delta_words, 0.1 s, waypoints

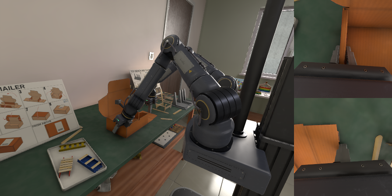R 60 449 1061, 0 100 0, 52 0 85, 0. L -136 439 729, -46 87 17, 53 11 84, 16. Base. Camera 461, 3 30 95, 100 -9 0

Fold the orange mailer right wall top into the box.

R left 2 near 4 cw 1 L right 1 down 10 away 1 tipleft 1 close 2 B500500500
